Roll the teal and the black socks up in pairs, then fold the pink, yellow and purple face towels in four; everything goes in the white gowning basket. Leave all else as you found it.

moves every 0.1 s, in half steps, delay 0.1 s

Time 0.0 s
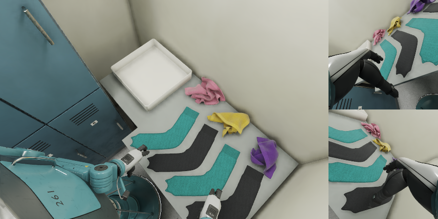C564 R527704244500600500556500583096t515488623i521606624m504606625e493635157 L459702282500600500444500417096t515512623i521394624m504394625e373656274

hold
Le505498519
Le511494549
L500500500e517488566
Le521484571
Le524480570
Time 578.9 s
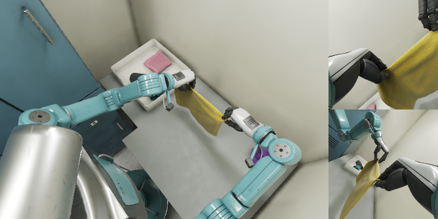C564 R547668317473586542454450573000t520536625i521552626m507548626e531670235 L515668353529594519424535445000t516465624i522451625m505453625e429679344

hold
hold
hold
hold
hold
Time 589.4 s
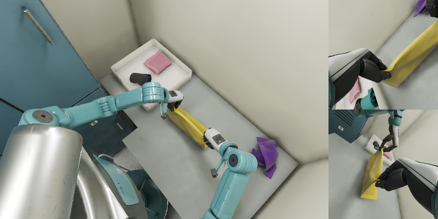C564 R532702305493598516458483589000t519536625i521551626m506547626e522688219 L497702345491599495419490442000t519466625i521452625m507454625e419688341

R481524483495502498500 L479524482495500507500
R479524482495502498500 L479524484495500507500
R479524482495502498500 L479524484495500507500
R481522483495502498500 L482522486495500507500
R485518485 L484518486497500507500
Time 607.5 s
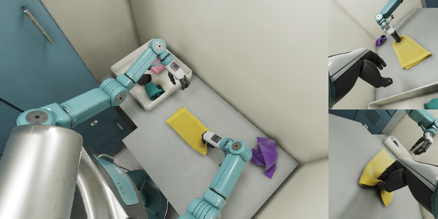C564 R536734312490599510431486571001t515535625i522552626m505551625e520683236 L504706380511599492420514558040t515481625i521426625m504426625e434669349

R488460512496500498500
R485458513496500498500
R483458519495500496500
R480458522495500496500
R476460524495500496500t503532486
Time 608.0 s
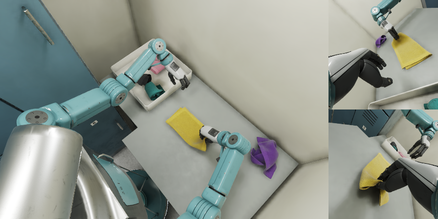C564 R532724316493600506431491572001t515535625i522552626m505551625e521682237 L504706380511599492420514558040t515481625i521426625m504426625e434669349

R474466525495500496500
R473470527493500495500
R471472531494500493500
R468476532494500493500
R468478534494500493500
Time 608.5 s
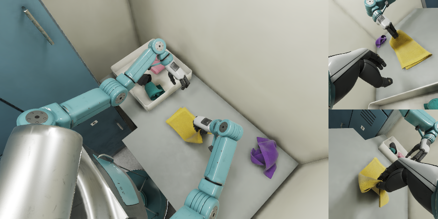C564 R525715323498600501431498572001t515535625i521552626m505551625e519679243 L504706380511599492420514558040t515481625i521426625m504426625e434669349

R465482535493500495500
R465486535493500495500
R465492535494500493500e488478532
R465500535494500493500e493474530
R465508535494500493500e492472529
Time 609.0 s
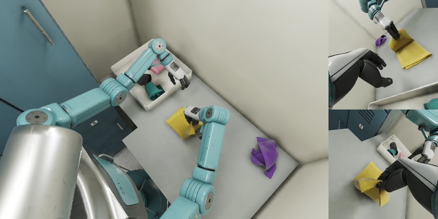C564 R517712332504600495431506572001t515535625i521552626m505550625e516674252 L504706380511599492420514558040t515481625i521426625m504426625e434669349

R467516536495500496500e488474532
R468522534495500496500e484474532
R469528530494500493500e478474534
R470530528496500494500e475474533
R473532527497500497500e470474533
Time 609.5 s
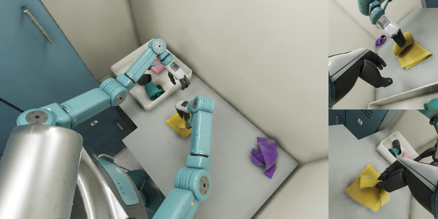C564 R508717341509599490432514572001t515535625i521551626m505550625e512666260 L504706380511599492420514558040t515481625i521426625m504426625e434669349

R478534525497500497500e465474535
R481536524e457472538
R483536519499500497500
R484534511499500497500
R491520505e457472527
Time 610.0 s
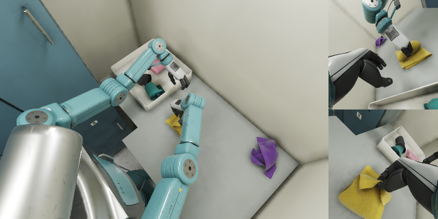C564 R503726347511599487432517571001t515535625i521551626m505550625e502659270 L504706380511599492420514558040t515481625i521426625m504426625e434669349

hold
hold
hold
hold
R499500502502500501500e509508495
R499500502505500504500e521516487
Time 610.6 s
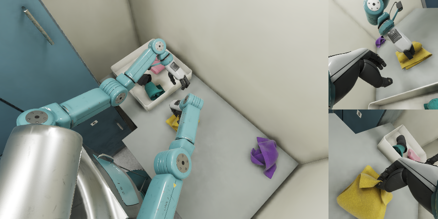C564 R502728347512599488432517571001t515535625i521551626m505550625e497655273 L504706380511599492420514558040t515481625i521426625m504426625e434669349

R499502502508500508500e528520482
R498502504510500511500i497479490
R498502504509500508500
R499500502507500505500m499490495
R497500501503500503500
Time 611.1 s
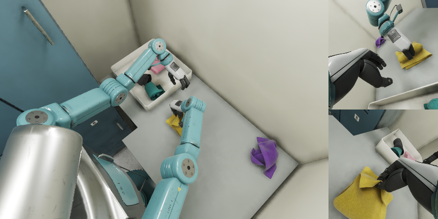C564 R502728348505600494431508572001t516535625i522551626m505550625e502660270 L504706380511599492420514558040t515481625i521426625m504426625e434669349

hold
Rt503533486
hold
hold
R499500502502500501500t502522491i498489495m502499498
Rt500499498i499511501m502516501
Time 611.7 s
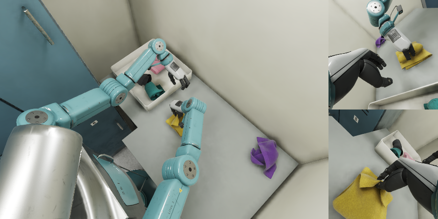C564 R501728349504600496431506572000t516535625i522551626m502549625e503661269 L504706380511599492420514558040t515481625i521426625m504426625e434669349

R498500504503500503500t499483500i500521500m501525501
R496500505505500504500t499480500i499520500m501520500
R492498508505500504500i499517498m501514499e504496500
R492500508507500505500t500494500i499508499e503496503
R494498508507500505500m500503500e497496503
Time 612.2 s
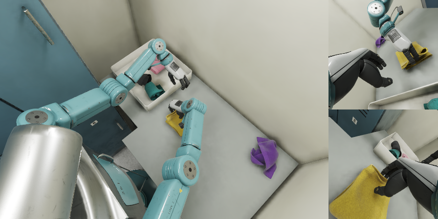C564 R500728350501600499431501572040t515518625i521574626m504573625e503661269 L504706380511599492420514558040t515481625i521426625m504426625e434669349

R490500507506500507500e492498503
R492498509506500507500i500499500e490496507
R492498509507500505500e490498509
R489496510507498505500e483492510
R487496510507500505500e484490512
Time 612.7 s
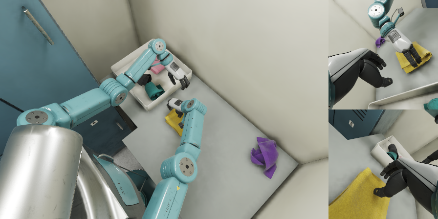C564 R498728353496600505431494572045t515517625i521576625m504577625e501660270 L504706380511599492420514558040t515481625i521426625m504426625e434669349

R490494509507500505500e496498505
R490492509506500507500e503506497
R490492509504500506500
R492488509503500503500
R493480510
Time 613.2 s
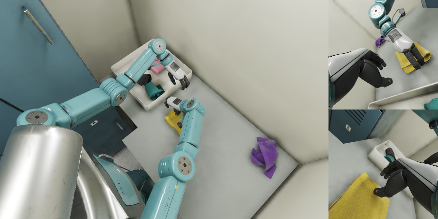C564 R495726355490599510431486572045t515517625i521576625m504577625e499659271 L504706379511599492420514558040t515481625i521426625m504426625e434669349

R496478509502500501500
R499478506
R501480503
R500478500498500499500e532496488
R501478498497500497500e528490491
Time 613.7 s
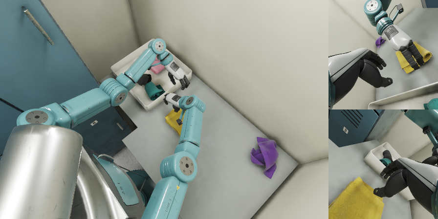C564 R494721357490599511431485571045t515517625i521576625m504577625e502658270 L504706380511599492420514558040t515481625i521426625m504426625e434669349

R502480496497500497500e523488493
R502478496498500499500e520488494
R504480495498500499500
R503482497496500498500
R503488497
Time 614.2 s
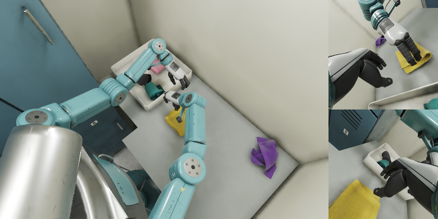C564 R494715356492599509431488571045t515517625i521576625m504577625e508655268 L504706380511599492420514558040t515481625i521426625m504426625e434669349

R501490498
hold
hold
hold
hold
R496500498
